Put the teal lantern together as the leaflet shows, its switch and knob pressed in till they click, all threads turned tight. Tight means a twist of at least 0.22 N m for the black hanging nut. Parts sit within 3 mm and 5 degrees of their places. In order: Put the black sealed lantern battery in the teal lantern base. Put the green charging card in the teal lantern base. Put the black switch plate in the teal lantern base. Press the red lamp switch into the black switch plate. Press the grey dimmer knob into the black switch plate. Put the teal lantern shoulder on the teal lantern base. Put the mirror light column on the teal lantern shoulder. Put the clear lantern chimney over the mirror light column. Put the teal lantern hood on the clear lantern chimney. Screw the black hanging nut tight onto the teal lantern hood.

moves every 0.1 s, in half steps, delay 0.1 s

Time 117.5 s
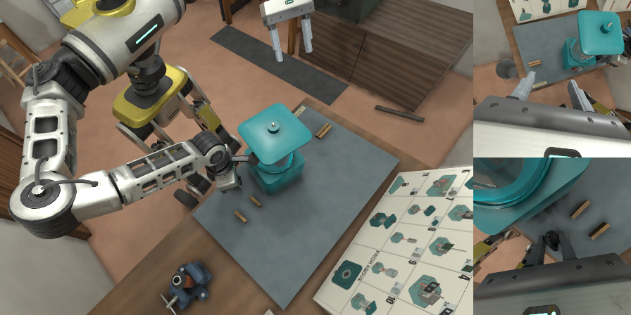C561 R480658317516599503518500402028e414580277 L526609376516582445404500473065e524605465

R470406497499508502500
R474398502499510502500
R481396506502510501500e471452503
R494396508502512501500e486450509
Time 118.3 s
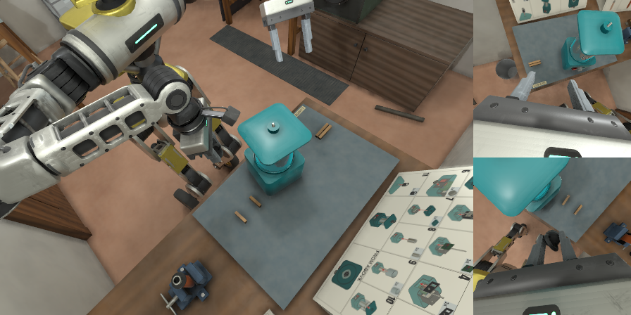C561 R479614320516599500501500400028e410559281 L526609376516582445404500473065e524605465

R574436523500514500500e568464538
R587456524500516500500e576472545
R594472523501516498500
R587490519501512498500
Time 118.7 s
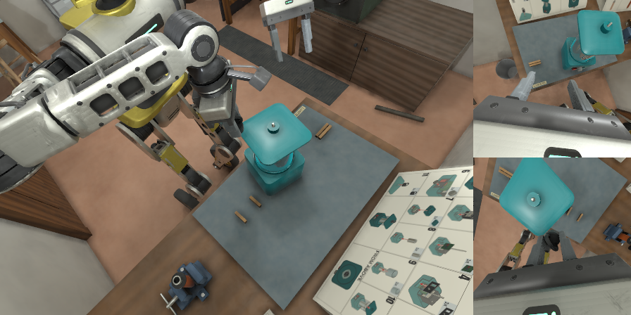C561 R495604325515599499491500400028e427553290 L526609376516582445404500473065e524605465

R572506513499510497500
R546516507
R524520502500502500500
R510514498500502500500
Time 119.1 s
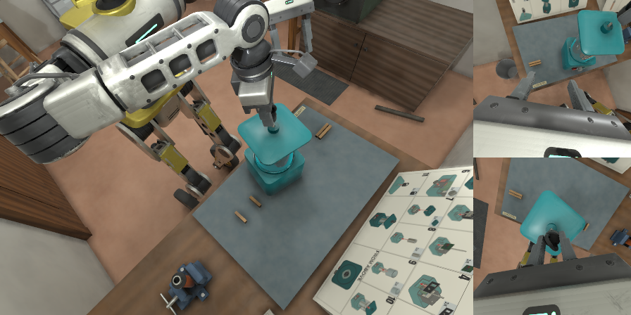C561 R509606328515599498485500401028e436554296 L526609376516582445404500473065e524605465

R503508499
hold
hold
R501502498
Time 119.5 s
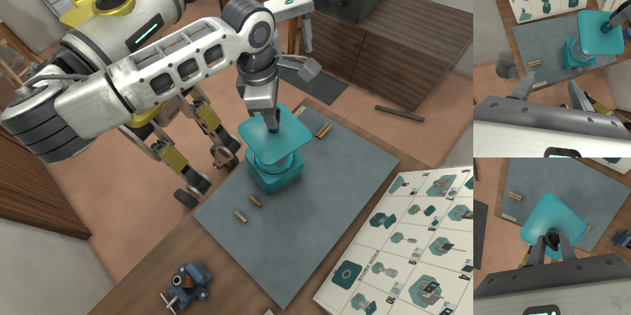C561 R509607328515599498484500401028e437555296 L526609376516582445404500473065e524605465

hold
R500500500
hold
R500502500
R500506500
R499510502
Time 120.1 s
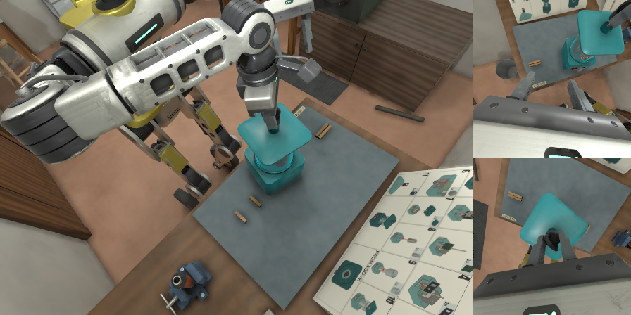C561 R509607328515599498484500401028e437555296 L526609376516582445404500473065e524605465

R499512502
R500512500
R500510500
R500508500
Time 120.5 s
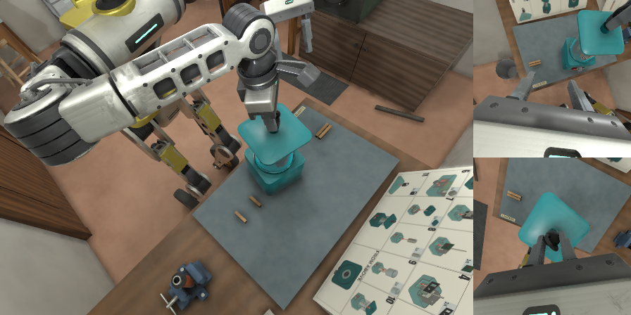C561 R509610328515599498484500401028e437556295 L526609376516582445404500473065e524605465

R500506500
hold
hold
R500504500500546500500
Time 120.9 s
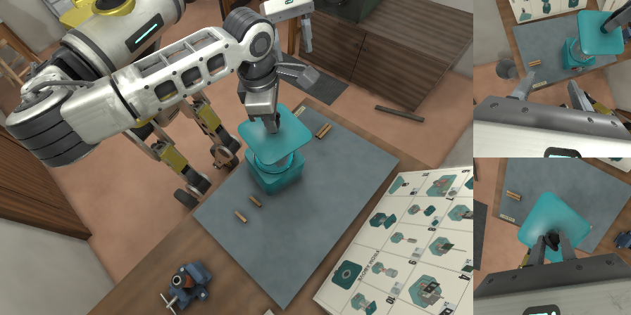C561 R509610328515599497479500402028e437557295 L526609376516582445404500473065e524605465

R500504500500594500500e511472526
R500504500500610500500
R500504500500612500500
R500504500500612500500
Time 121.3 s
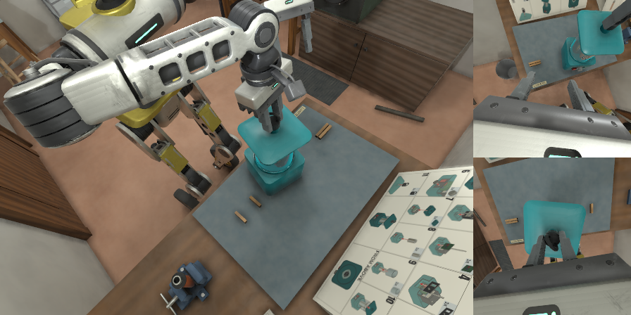C561 R509610328509599488420500440028e440551301 L525609376516582445404500473065e524605465

R500502500500612500500
R498502499500612500500e520486535
R500502500500612500500
R500502500500612500500
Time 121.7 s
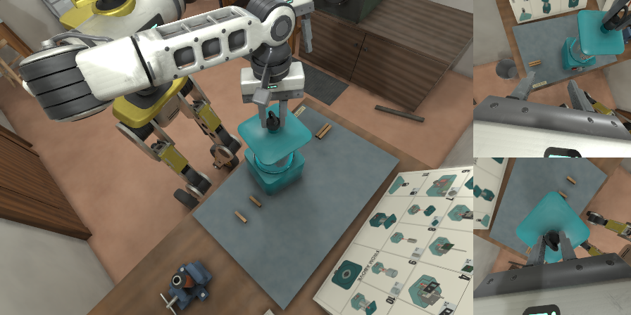C561 R509610328497599485402500522028e444549309 L526609376516582445404500473065e524605465

R500502500500610500500
R500502500500610500500e512498520
R499502502500612500500
R499502502500612500500
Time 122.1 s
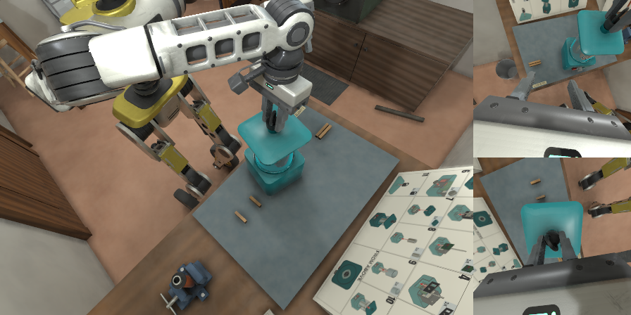C561 R509610328486599494462500592028e447549313 L526609376516582445404500473065e524605465

R499502502500610500500
R500502500500610500500e497492501
R500502500500610500500
R500502500500610500500
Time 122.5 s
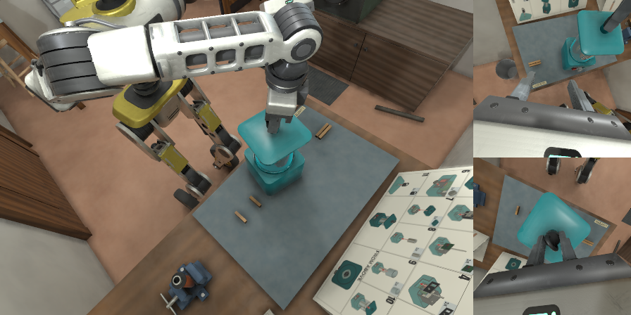C561 R509611328486599507544500590028e446547313 L526609376516582445404500473065e524605465

R500502500500610500500e482492483
R500502500500612500500
R502502501500612500500e476490478
R502502501500610500500
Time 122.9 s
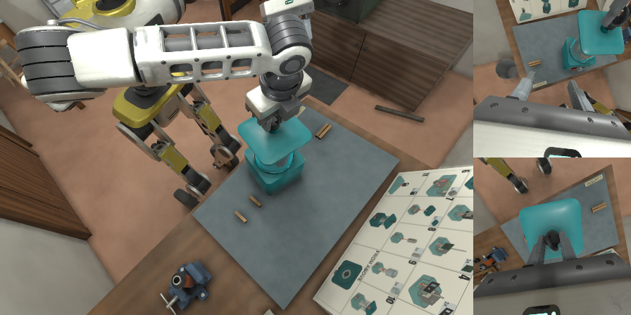C561 R509611328494599514593500536028e441545309 L526609376516582445404500473065e524605465

R500502500500610500500
R500502500500612500500
R500502500500604500500
R500502500500564500500
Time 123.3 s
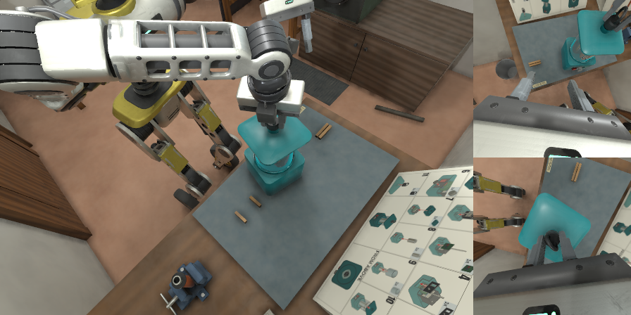C561 R509611328508599514587500451028e436538311 L526609376516582445404500473065e524605465

hold
hold
hold
R500502500500500500515
hold
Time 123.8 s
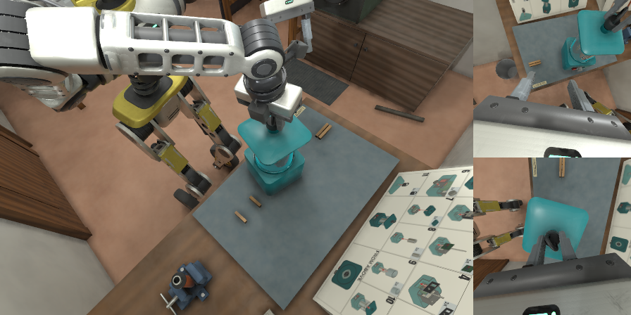C561 R509611328509599513585500447028e435537311 L526609376516582445404500473065e524605465

hold
R500498500500498500500
R500498500499474502500e506518485
R500500500496432503500e516544466
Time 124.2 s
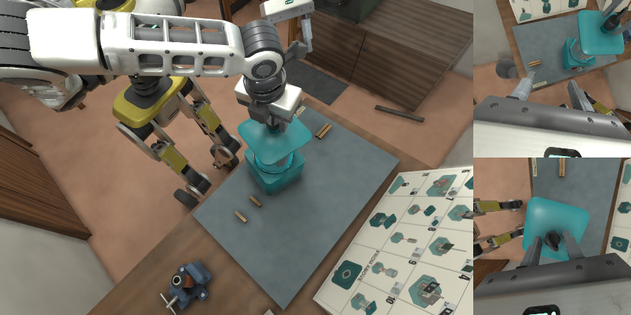C561 R509611328507599514589500454043e436538310 L525609376516582445404500473065e524605465

R501502498493404501500
R501500498494396499500
R499500502494396499500
R500500500492396498500
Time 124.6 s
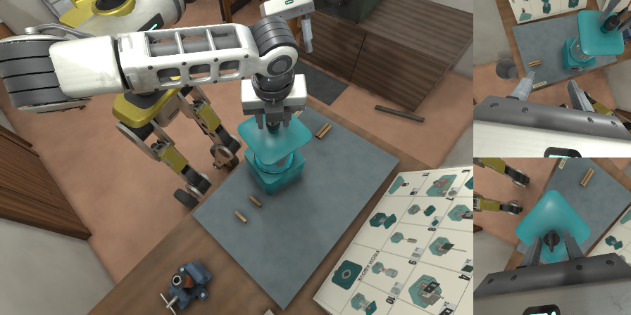C561 R509611328498599511598500519043e441546306 L526609376516582445404500473065e524605465

R501500498493396496500
R500500500496396495500
R500500500497396494500
R498502499497394494500
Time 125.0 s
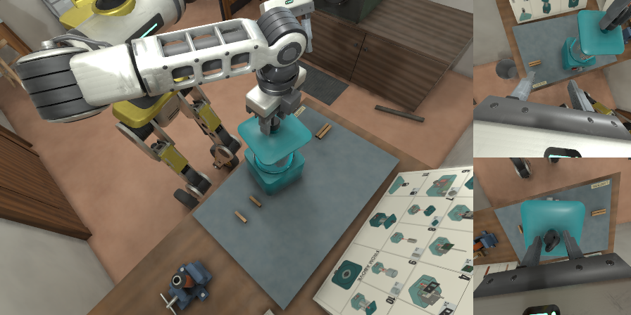C561 R509611328496600503546500589043e443550305 L526609376516582445404500473065e524605465

R500502500498394495500
R500500500499396493500e495508488
R500500500501396494500
R500498500502396496500
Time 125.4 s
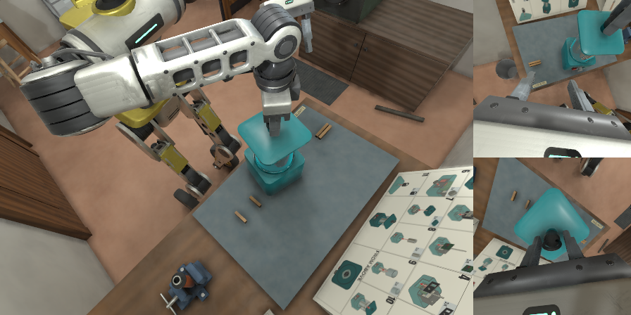C561 R509611328499600499477500597043e441553302 L526609376516582445404500473065e524605465

R500500500500396500500
R500502500500394500500
R500500500500394500500
R500500500500396500500e504510497
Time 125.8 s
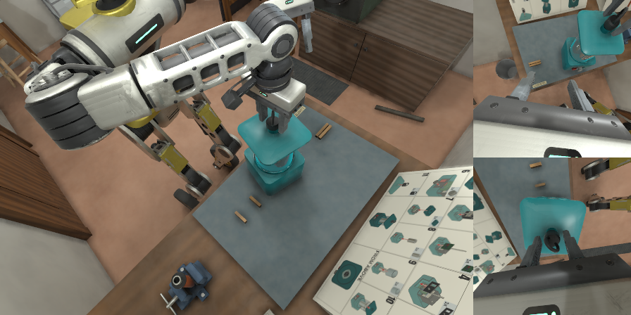C561 R509611328500600500414500551043e442557300 L526609376516582445404500473065e524605465

R500500500500396500500
R500500500500396500500e503504499
R500500500500396500500
R500500500500394500500
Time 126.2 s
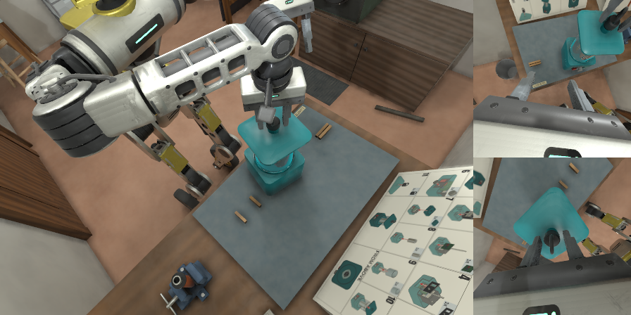C561 R509611328500600500407500464043e442559299 L526609376516582445404500473065e524605465

R500502500500418500460
R500500500500462500460
R500500500499492502471
R500500500500500500500
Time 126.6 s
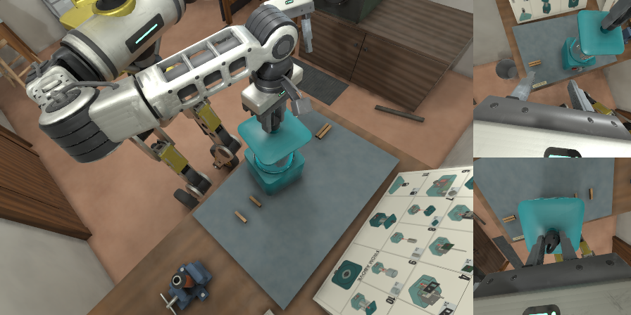C561 R509611328500600500426500432029e443561299 L526609376516582445404500473065e524605465

R500500500500526500500
R500500500500574500500
R500500500500606500500e496480507
R500500500500614500500
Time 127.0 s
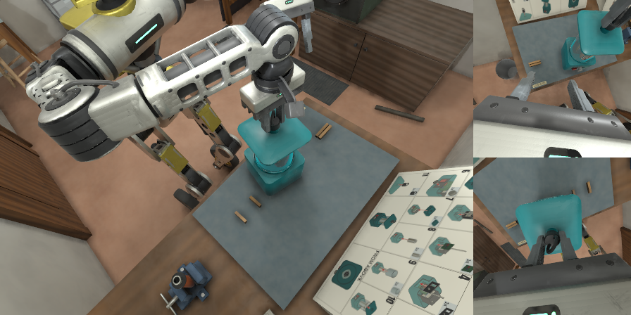C561 R509611328500600500407500464029e442558300 L526609376516582445404500473065e524605465

R500500500500616500500
R500500500500616500500
R500500500500616500500e497478510
R500500500500616500500
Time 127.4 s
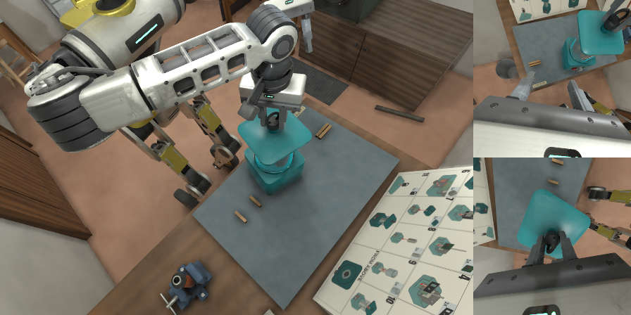C561 R509611328500600500413500549029e442554301 L526609376516582445404500473065e524605465

R500500500500616500500
R500500500500616500500
R500500500500616500500e499478515
R500500500500616500500
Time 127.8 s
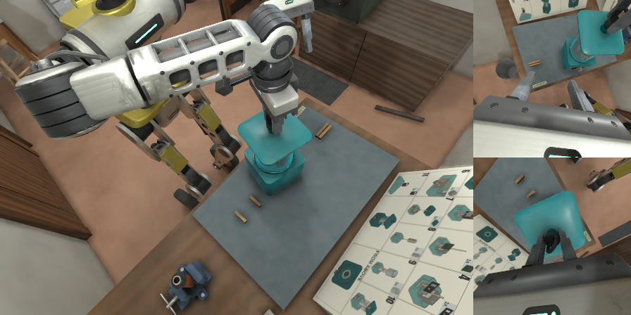C561 R509611328500600500483500599029e441550304 L526609376516582445404500473065e524605465

R500500500500616500500
R500500500500614500500
R500500500500614500500e498476521
R500500500500616500500
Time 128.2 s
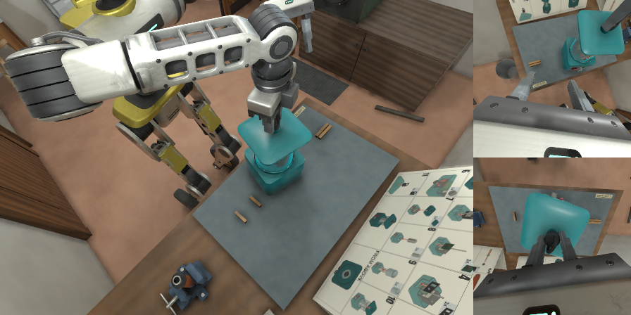C561 R509611328500600500573500568029e440545307 L526609376516582445404500473065e524605465

R500500500500616500500
R500500500500616500500
R500500500500616500500
R500500500500616500500e500488513
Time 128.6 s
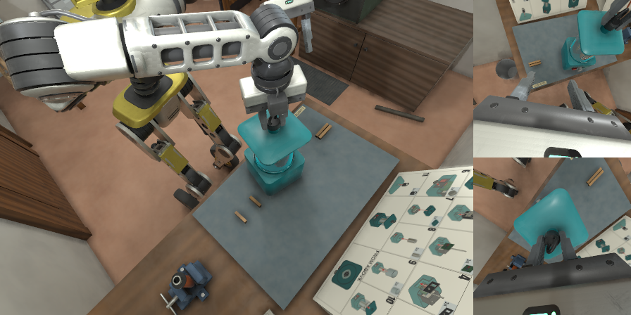C561 R509611328500600500600500497029e440541312 L526609376516582445404500473065e524605465

R500500500500588500500
R500500500500542500500
hold
hold
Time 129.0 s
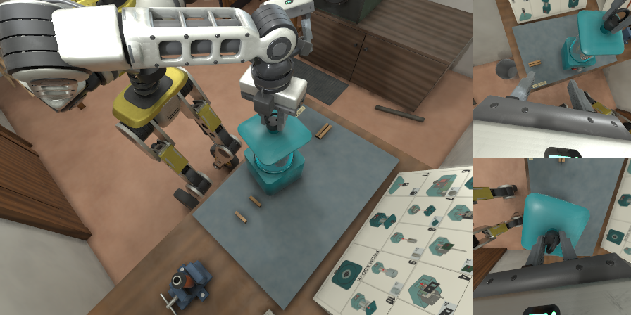C561 R509611328500600500585500447029e440540313 L526609376516582445404500473065e524605465

R500500500500500500514
hold
hold
hold
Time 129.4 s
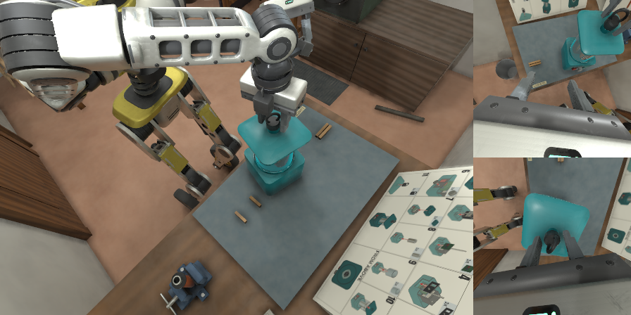C561 R509611328500600500585500447043e440540314 L526609376516582445404500473065e524605465

R500500500500492500500
R500500500500454500500
R500500500500414500500
R501502498500396500500
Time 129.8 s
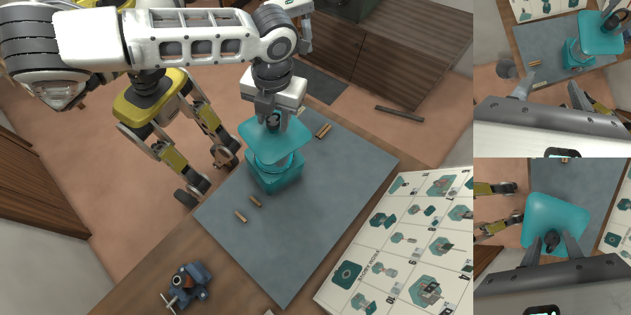C561 R509611328500600500595500470043e440542311 L526609376516582445404500473065e524605465

R500500500500394500500
R500500500500394500500
R500500500500392500500
R500500500500392500500
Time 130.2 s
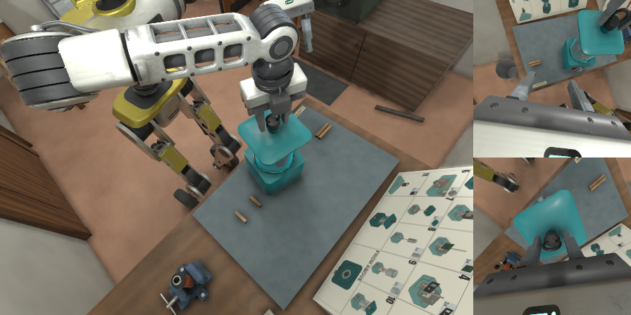C561 R509611328500600500587500549043e441547306 L526609376516582445404500473065e524605465

R500500500500394500500e500516487
R500502500500394500500
R500500500500392500500
R500500500500392500500
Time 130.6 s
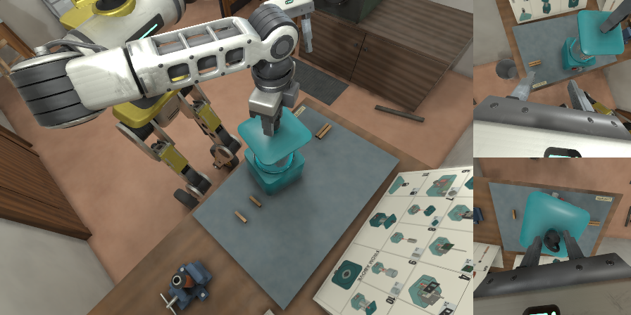C561 R509611328500600500524500597043e441551303 L526609376516582445404500473065e524605465

R500500500500394500500
R500500500500394500500e502514492
R500500500502392501500
R500500500500392500500
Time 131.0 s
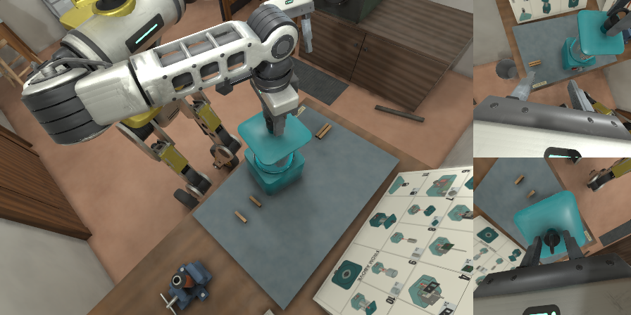C561 R509611328500600500445500584043e442555301 L526609376516582445404500473065e524605465

R500502500500394500500
R500500500500394500500
R500500500500394500500e502510496
R500500500500392500500
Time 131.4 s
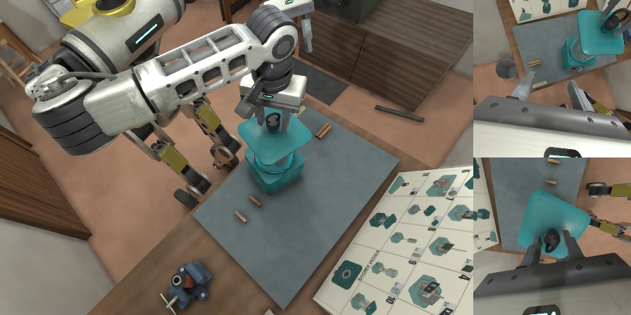C561 R509611328500600500401500517043e442559300 L526609376516582445404500473065e524605465

R500500500500392500500 L500500500
R500500500500394500500
R500500500500400500460
R500500500500438500460
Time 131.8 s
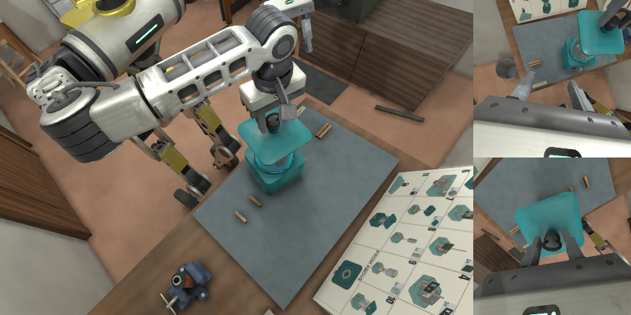C561 R509611328500600500426500433038e443562298 L526609376516582445404500473065e524605465

R500500500500480500462
hold
R500500500500508500500
R500500500500546500500e500488504
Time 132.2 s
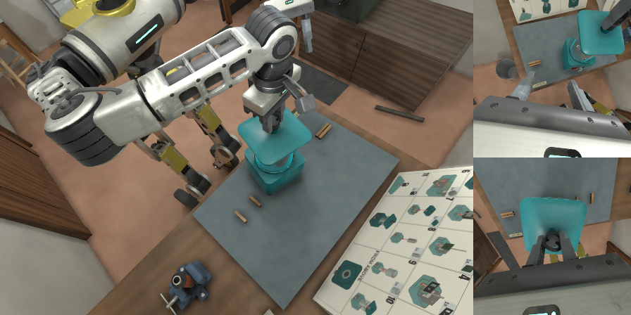C561 R509611328500600500431500428028e443562298 L526609376516582445404500473065e524605465

R500500500500586500500
R500500500500604500500
R500500500500606500500
R500500500500608500500
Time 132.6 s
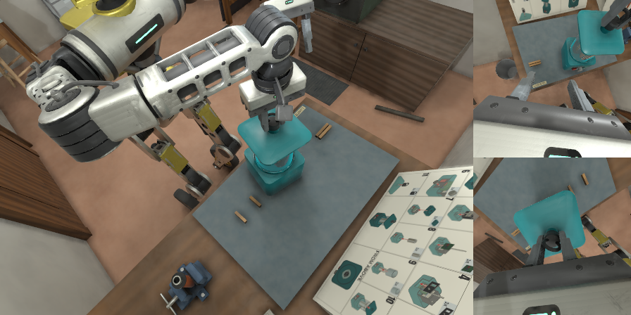C561 R509611328500600500402500482028e443559299 L526609376516582445404500473065e524605465

R500500500500608500500e498480508
R500500500500608500500
R500500500500606500500
R500500500500606500500
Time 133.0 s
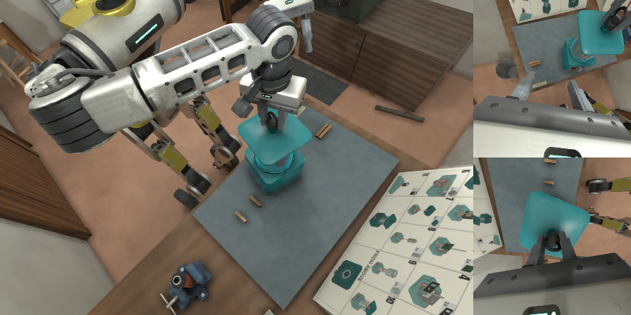C561 R509611328500600500420500560028e442556301 L526609376516582445404500473065e524605465

R500500500500608500500
R500500500500608500500e496478512
R500500500500608500500
R500500500500608500500
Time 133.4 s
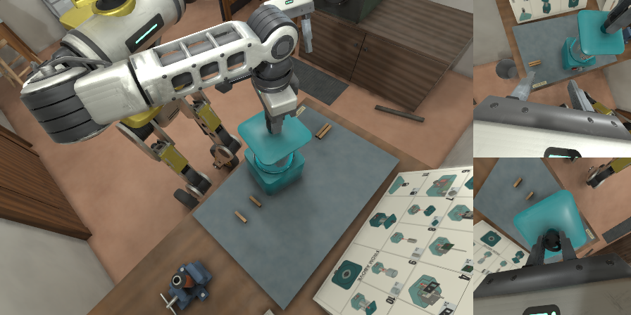C561 R509611328500600500490500599028e441552303 L526609376516582445404500473065e524605465

R500500500500606500500
R500500500500606500500
R500500500500608500500e496478516
R500500500500608500500
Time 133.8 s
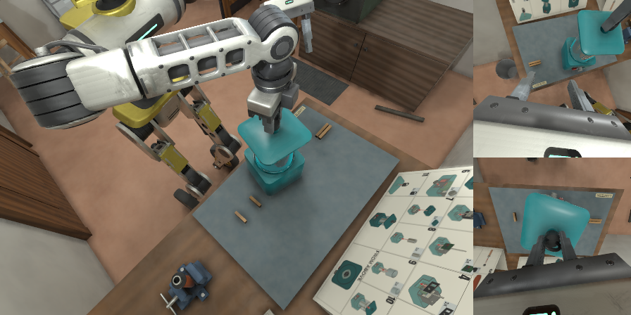C561 R509611328500600500573500568028e441547306 L526609376516582445404500473065e524605465

R500500500500606500500
R500500500500606500500
R500500500500608500500
R500500500500608500500e498474524
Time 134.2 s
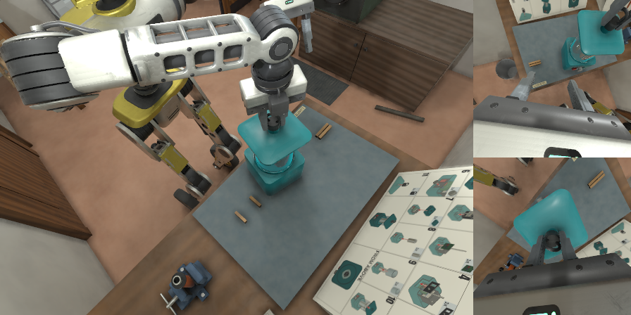C561 R509611328500600500600500503028e440543309 L526609376516582445404500473065e524605465

R500500500500600500500
R500500500500562500500
hold
hold
